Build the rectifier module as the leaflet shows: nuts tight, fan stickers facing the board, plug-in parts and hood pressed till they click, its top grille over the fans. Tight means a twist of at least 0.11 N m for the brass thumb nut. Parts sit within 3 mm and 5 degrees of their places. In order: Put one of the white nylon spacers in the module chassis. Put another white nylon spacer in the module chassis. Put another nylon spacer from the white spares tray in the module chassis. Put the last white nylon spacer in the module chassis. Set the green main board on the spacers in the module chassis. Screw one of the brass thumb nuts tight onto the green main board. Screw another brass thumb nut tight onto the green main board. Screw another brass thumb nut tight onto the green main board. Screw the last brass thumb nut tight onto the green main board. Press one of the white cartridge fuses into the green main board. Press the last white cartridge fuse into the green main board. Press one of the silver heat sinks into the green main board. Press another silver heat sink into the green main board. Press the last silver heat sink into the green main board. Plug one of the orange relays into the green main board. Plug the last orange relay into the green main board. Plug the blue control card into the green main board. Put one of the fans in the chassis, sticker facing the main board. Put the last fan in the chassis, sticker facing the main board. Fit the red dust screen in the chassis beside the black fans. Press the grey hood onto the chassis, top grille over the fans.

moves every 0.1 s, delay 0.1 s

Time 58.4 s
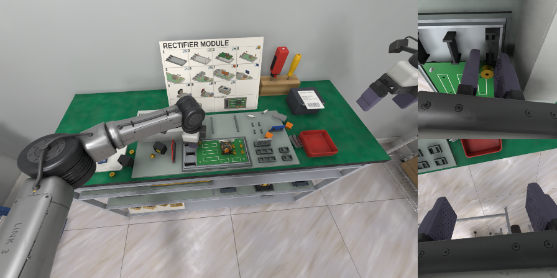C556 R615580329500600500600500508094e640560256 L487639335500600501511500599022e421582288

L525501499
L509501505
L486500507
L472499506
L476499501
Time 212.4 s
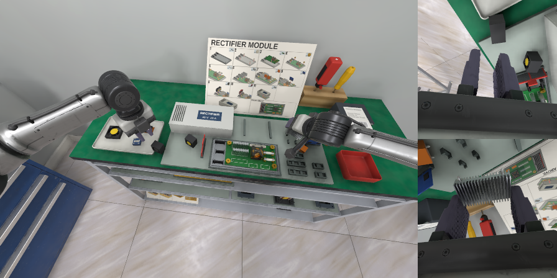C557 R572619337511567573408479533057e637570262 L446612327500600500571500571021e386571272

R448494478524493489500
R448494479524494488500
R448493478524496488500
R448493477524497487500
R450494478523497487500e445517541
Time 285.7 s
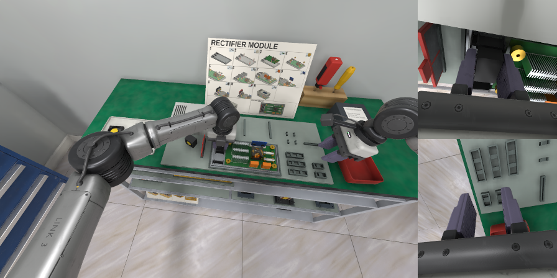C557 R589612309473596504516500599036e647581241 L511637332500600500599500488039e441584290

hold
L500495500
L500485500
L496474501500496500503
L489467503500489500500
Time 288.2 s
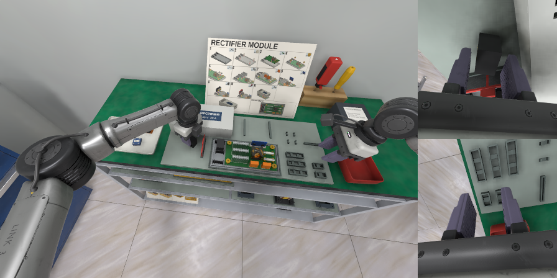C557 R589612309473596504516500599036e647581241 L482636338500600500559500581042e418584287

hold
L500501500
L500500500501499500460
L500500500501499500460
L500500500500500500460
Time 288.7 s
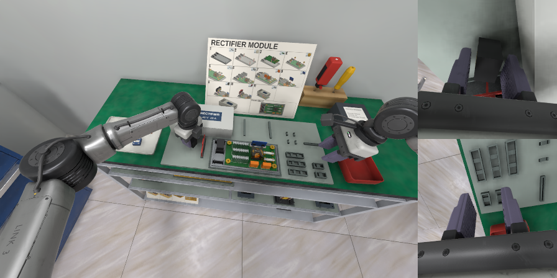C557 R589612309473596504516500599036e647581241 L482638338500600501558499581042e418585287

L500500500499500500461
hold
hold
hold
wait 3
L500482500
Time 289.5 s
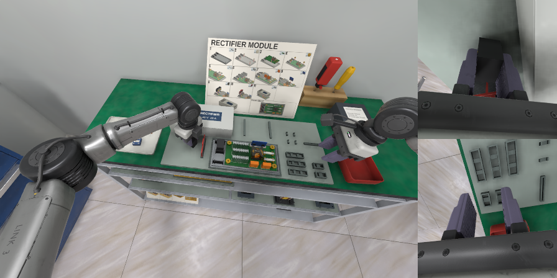C557 R589612309473596504516500599036e647581241 L482638338500600500558500582028e418585287

L500464500
L501458500501498500500
L503463498500493500500e500478502
L509473494500482500500
L515484491500470500500
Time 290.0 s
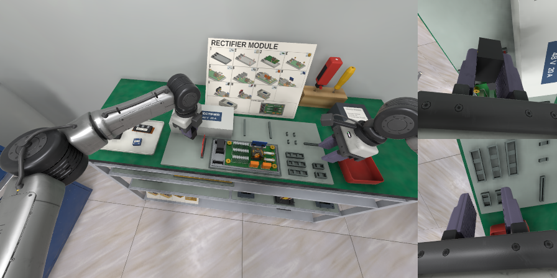C557 R589612309473596504516500599036e648581240 L483619337500600501546499589028e418575288

L518492489499462500500
L519495488499459500500
L520497488500458500500e511497503
L520498488500457500500
L520497488500457500500
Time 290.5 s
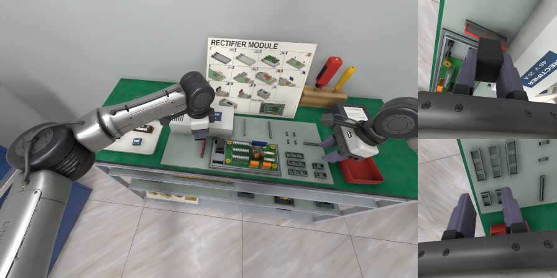C557 R589612309473596504516500599036e647581241 L494616330500600500471500596028e423573289

L520496488500458500500
L520497488500458499500
L520498488500458499500
L519499488500458500500e513500502
L518502488500459500500e513500502
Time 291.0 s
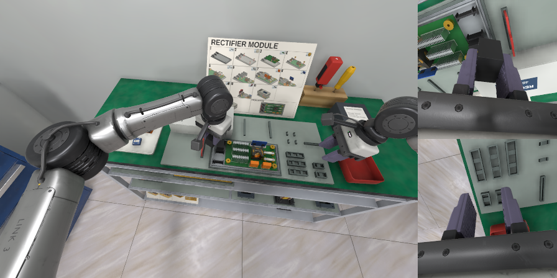C557 R589612309473596504516500599036e647581241 L505615324500600500411500546028e430575290

L514515491500468500500e510507501
L509529494500479500500
L504534497500490499500
L501531499
L500518500
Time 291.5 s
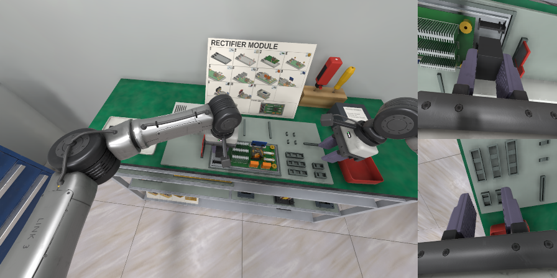C557 R589612309473596504516500599036e647581241 L509630321500600500401500513028e433583290

L500505501500500500500
L500500501
hold
hold
L500500500502500497500
L501501501504499494500
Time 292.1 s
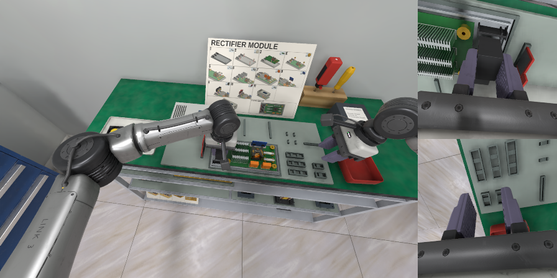C557 R590612309473596504516500599036e647581241 L509630321502600501401502513028e432584290

L500503501503499495500
L500503500
L500502498
L499501498
L497502499498500500500
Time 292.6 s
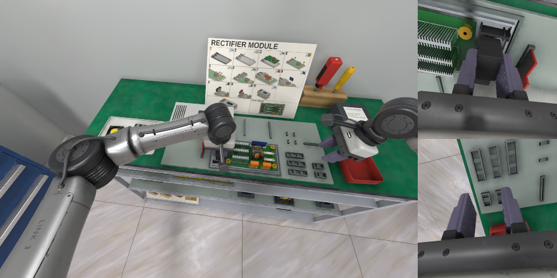C557 R590612309473596504516500599036e647581240 L509631321507600504401506512028e430585289

L497502500496501501500
L500503501497501504500
L502502502500500507500
hold
hold
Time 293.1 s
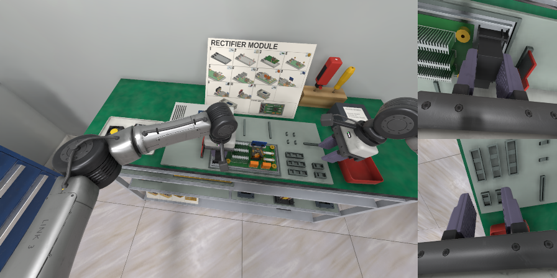C557 R589612309473596504516500599036e647581241 L509632321501600501401500513028e433585290

hold
L500505501
L501510500
L501512500
L500510501
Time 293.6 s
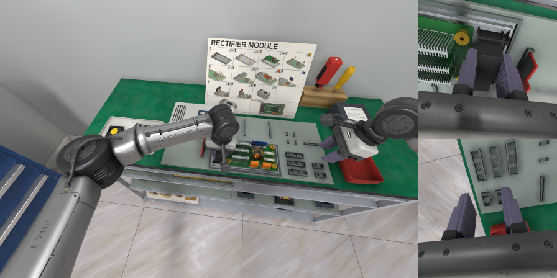C557 R589612309473596504516500599036e647581241 L510635321501600501401500513028e434587289

L500506501
hold
L500502500
L500501500501500500500
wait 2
L500501501500500500514
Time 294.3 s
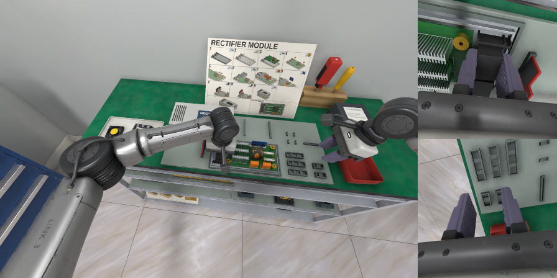C557 R589612309473596504516500599036e647581241 L510636321500600501401500512028e434587289

L500501501500500500511
hold
hold
L500501500
hold
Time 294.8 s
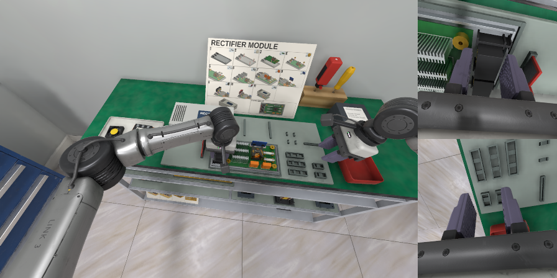C557 R589612309473596504516500599036e647581240 L509637321500600501401500512039e434587289

L500495499
L500485500e499488502
L497475502
L493468506
L483471513500500500479
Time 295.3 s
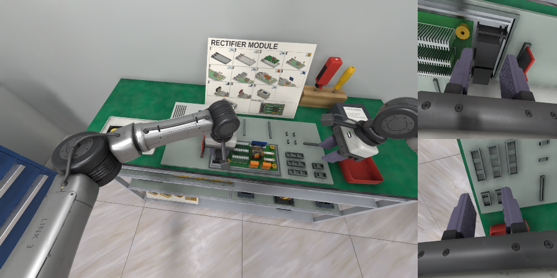C557 R589612309473596504516500599036e647581241 L508627322500600501401500513039e433581290

L470480523
L466492525499500500500
L472502520
L484507512
L494505505
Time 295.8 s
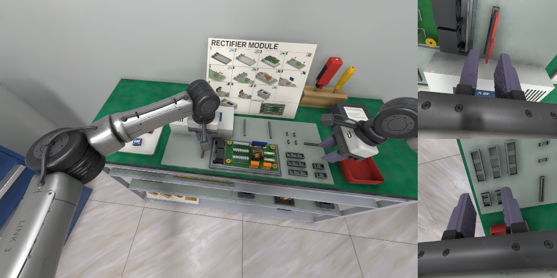C557 R589612309473596504516500599036e647581241 L494623333500600500401500513018e425579289

hold
hold
hold
hold
L501509499
L500518498
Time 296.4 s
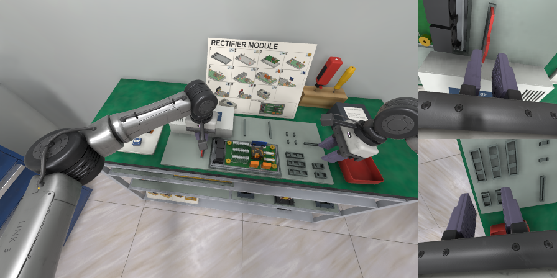C557 R589612309473596504516500599036e647581241 L494624333500600500401500513018e425580289

L500518498
L500514499
L500511500
L500510500
L500507500
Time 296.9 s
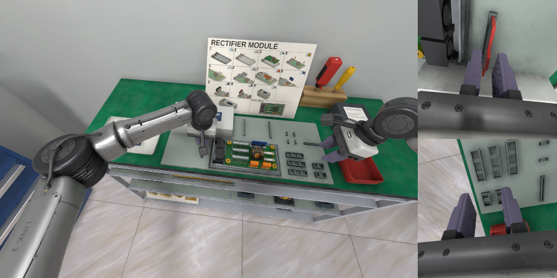C557 R589612309473596504516500599036e647581241 L494632332500600500401500513018e425584288

hold
hold
L500499500500500500482
hold
hold
hold
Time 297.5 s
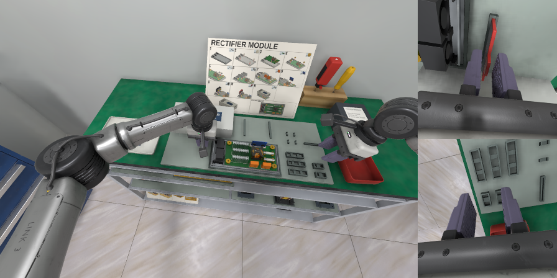C557 R589612309473596504516500599036e647581241 L494633332500600500401500513015e425585288

hold
hold
hold
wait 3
L500485500e500488502
L502470499
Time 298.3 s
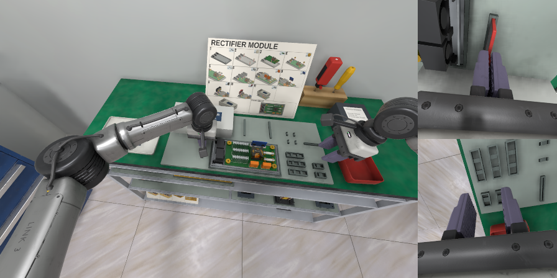C557 R589612309473596504516500599036e647581241 L494632332500600500401500513003e425583289

L512465496
L522470491
L527484488
L524501488
L514515493
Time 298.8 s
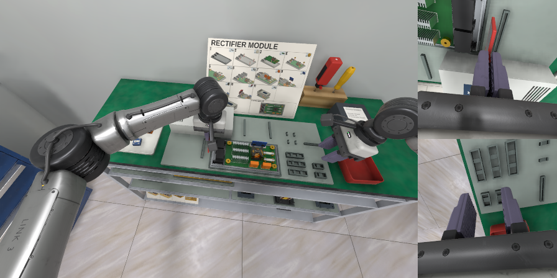C557 R590612309473596504516500599036e647581240 L503619328500600500401500513003e431577290

L504521498
L500516500
hold
hold
hold
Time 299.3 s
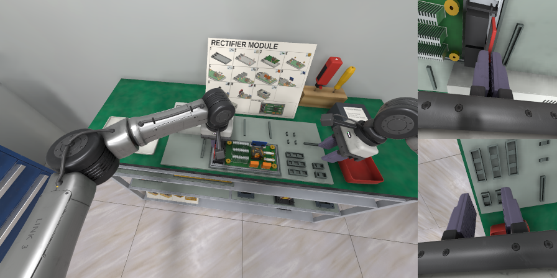C557 R589612309473596504516500599036e647581241 L506626327500600500401500513003e432581290

L497502500501500493500
L495504499501499487500
L495505499500500490500e482508496
L498504500500500495500
L501501499
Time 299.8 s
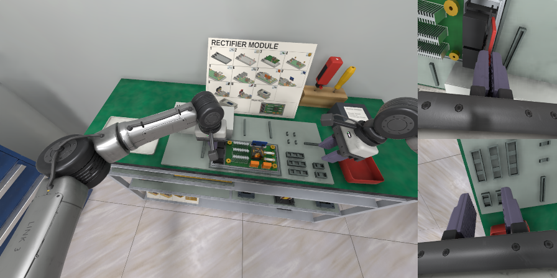C557 R589612309473596504516500599036e647581241 L504627327514599501402514512003e425584288

L501501498
L500501499498500500500
L500502500497501500500
L499501501
L499501501499500502500
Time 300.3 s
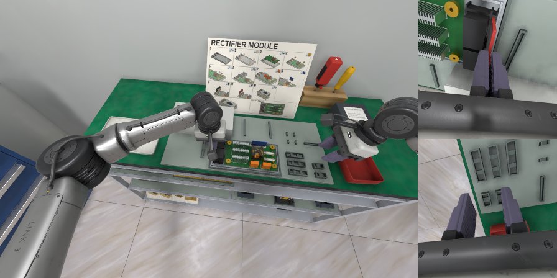C557 R589612309473596504516500599036e647581241 L504628327514599498402514513003e425585288

L502501500501500508500
L506502500502500513500
L505501501501500510500
hold
hold
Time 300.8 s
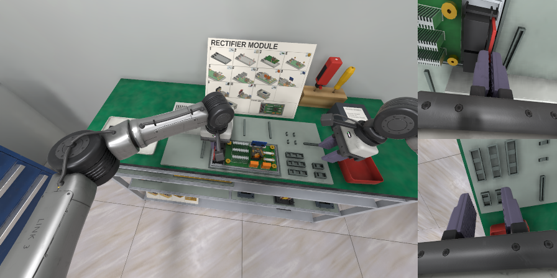C557 R590612309473596504516500599036e647581241 L505628327500600500401500513003e433582290

L500500500501500500500
L500500500
hold
hold
L500504500
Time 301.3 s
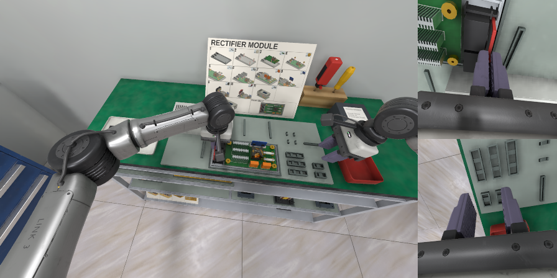C557 R589612309473596504516500599036e647581241 L505628327500600500401500513003e432582290

L500509500
L500512500
L500511500
hold
hold
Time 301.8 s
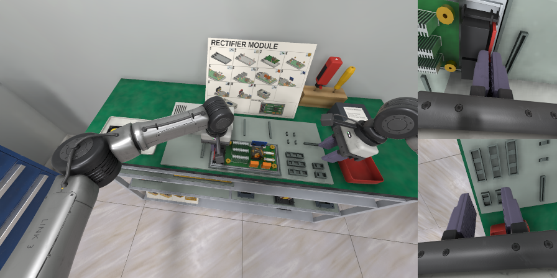C557 R589612309473596504516500599036e647581241 L505632327500600500401500513003e433584290

hold
L500502500
hold
hold
L500502500500500500514
L500502500500500500511
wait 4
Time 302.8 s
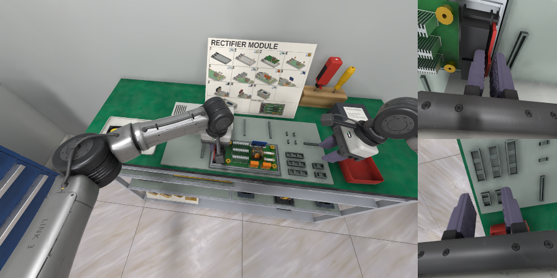C557 R589612309473596504516500599036e647581241 L505633327500600500401500513017e433584290

L500494500
L500484500
L496475503501503500522
L488469510504510499500
R489501509503500498500 L476473520509520500500e477478498
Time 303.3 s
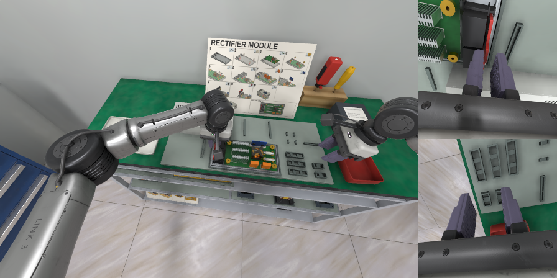C557 R589612310473596505516499599036e647581241 L502621330501600505403500523019e430579290

R471503526509501495500 L464485530514531502500
R457503538514501493500 L455494536517537504500
R453502541515501492500 L453496538518538506500
R454502540515502491500 L454495537519538509500
R455502540516502491500 L455495537519538511500
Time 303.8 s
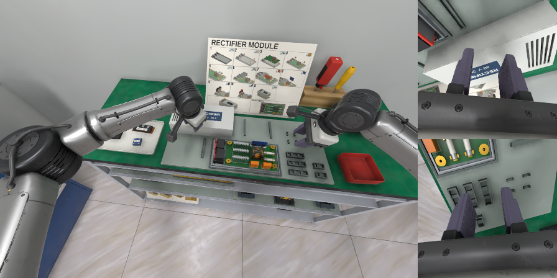C557 R569613328486595527516476596036e634590262 L480618348503594533435477573036e412574286

R455502540516502492500 L455495537519537514500e469493487
R454502540515501492500 L454495537520535516500
R454501540515501492500 L457498535519532517500
R455501540516502492500 L461505531517528517500
R458505537515502492500 L472516522513520513500
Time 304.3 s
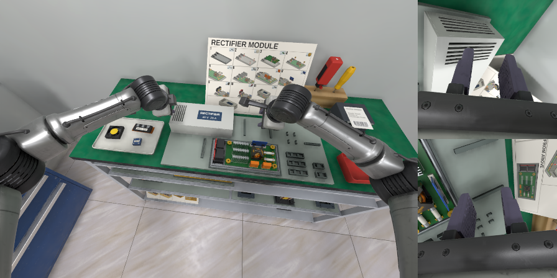C557 R544614350501585553513448584036e610595283 L457617367507580560500440580036e398572279

R463511532513501493500e461503521 L487527510506509506500
R474520523509501495500 L498526502
R489528511505500497500 L502513500
R498526502
R501513500
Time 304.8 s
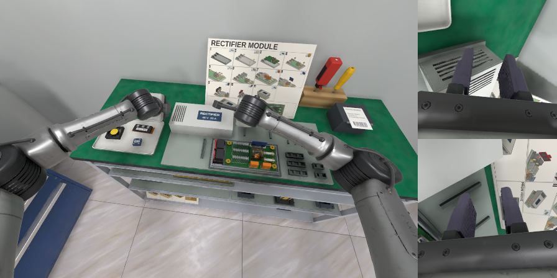C557 R532625360508577564509436576036e598600288 L453626370508577564509436576036e397577279

hold
hold
hold
R499511499 L502511499
R497521500 L503521499
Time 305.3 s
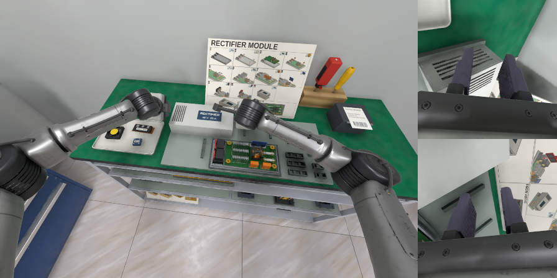C557 R532629360508577564509436576036e598601288 L454629369508577564509436576036e397578279

R495522500 L505522498
R493515500 L507515499
R492508501 L508508500
R493502501 L507503499
R494500501 L506500499
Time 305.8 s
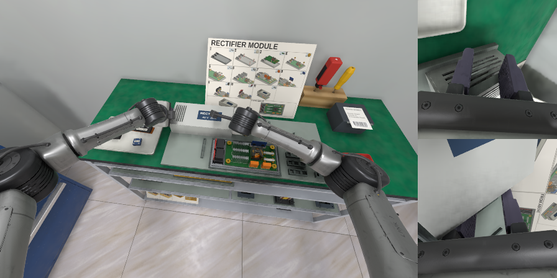C557 R530635360508577564509436576036e595605287 L456634369508577564509436576036e399582280

Le503498502
L506500499501500500500
R494500500500501501500
hold
R494499500 L506500499
R494493500 L506493499
